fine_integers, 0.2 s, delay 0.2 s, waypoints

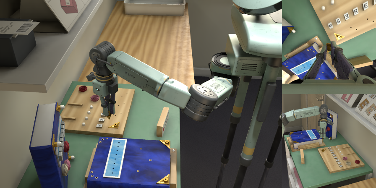R 692 196 146, 0 0 -100, -50 -87 0, 12. Base. Camera 473 1080 867, 8 -81 -58, -100 -10 -1
69199,19556,14558,-30325,8129,-2,1155,0,0,0

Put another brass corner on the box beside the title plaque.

69248,22777,14531,-28510,13148,-8,0,37,67,2
